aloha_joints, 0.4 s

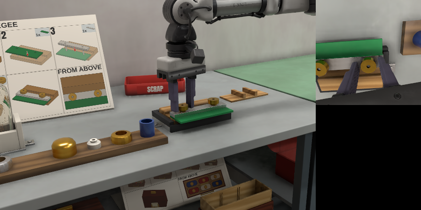R joints 18 88 -93 114 -93 88 -106, 593 285 859, 1 0 -100, -37 93 0, 37. Torso joints 630. Base. Camera -200 514 1128, 93 -20 -31, -22 -97 -5
[0.312, 1.533, -1.621, 1.982, -1.631, 1.538, -1.847, 0.33, 0.630, 0.000, 0.000, 0.000]

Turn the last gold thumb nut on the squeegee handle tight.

[0.311, 1.534, -1.621, 1.981, -1.631, 1.538, -1.850, 0.14, 0.630, 0.000, 0.000, 0.000]
